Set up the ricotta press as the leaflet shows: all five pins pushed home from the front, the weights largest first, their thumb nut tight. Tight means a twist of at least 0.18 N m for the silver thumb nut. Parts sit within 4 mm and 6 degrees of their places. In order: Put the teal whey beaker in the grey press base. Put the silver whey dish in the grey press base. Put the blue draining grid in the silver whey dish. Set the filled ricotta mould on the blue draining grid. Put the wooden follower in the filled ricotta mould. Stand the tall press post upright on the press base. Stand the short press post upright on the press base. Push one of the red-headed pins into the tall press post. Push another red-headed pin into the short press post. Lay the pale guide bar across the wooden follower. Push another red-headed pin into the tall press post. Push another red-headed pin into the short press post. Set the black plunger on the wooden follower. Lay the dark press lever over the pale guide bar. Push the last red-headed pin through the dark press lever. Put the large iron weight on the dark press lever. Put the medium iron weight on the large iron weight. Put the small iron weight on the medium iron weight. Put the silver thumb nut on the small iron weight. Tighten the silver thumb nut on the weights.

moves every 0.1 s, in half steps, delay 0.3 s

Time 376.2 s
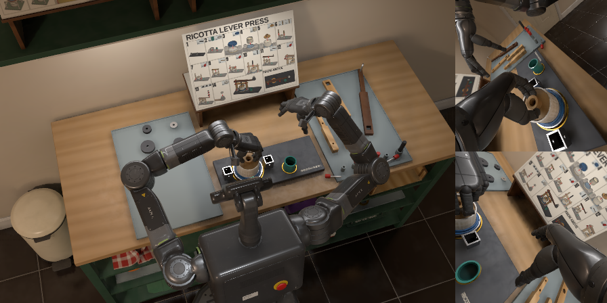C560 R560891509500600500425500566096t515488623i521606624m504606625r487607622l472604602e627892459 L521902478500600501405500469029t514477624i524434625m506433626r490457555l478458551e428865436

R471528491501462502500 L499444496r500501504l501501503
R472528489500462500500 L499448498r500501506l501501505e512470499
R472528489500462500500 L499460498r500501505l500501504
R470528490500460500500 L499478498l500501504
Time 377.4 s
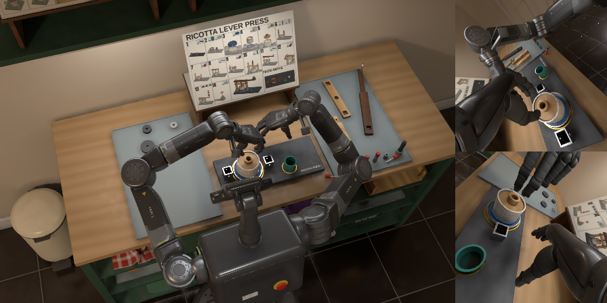C560 R545908505499600500400499497096t515488623i521606624m504606625r487607622l472604602e615903465 L521890478500600501405500469039t515480624i524427625m506426626r490460566l478461559e430859436

R500496497500500500500
hold
R499494498 L498494497
R499486498e499492498 L499486496e507508502
R499472496501500502500e496480495 L499472496e511508502
R499460496e496466491 L501462494e516498498
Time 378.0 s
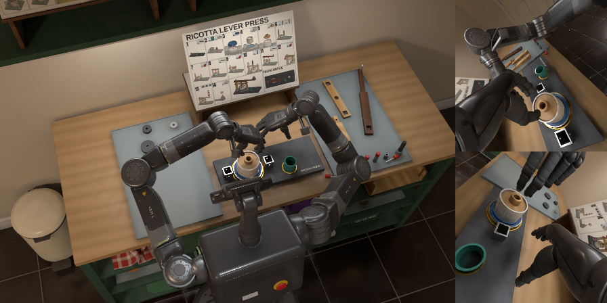C560 R544909505500600500400500494096t515488623i521606624m504606625r487607622l472604602e614903466 L521890478500600501405500469039t515480624i524427625m506426626r490460566l478461559e430859436

R499452496e493456490 L499454496501500502500e518486494
R499446496e490450493 L499446496e520478493
R498442497502500499500e488448494 L499442496e520474493
R499448498e491450492 L499448498e516472491
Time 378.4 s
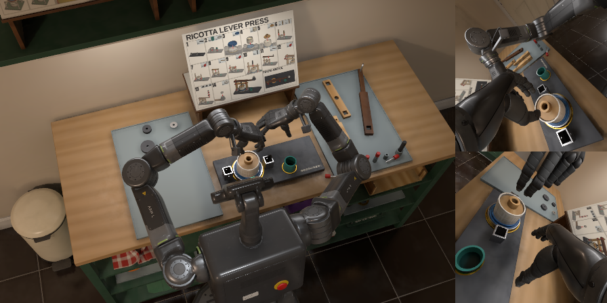C560 R544904505499600501400499494096t515488623i521606624m504606625r487607622l472604602e614900465 L521885477500600501405500469039t515480624i524427625m506426626r490460566l478461559e432859436

R499450498e493450490 L499452498e514468489
R499454498e493452490 L499454498e514466489
R499452498e494450492 L499452498e514466489
R498456497e496454491 L498456497e513468490
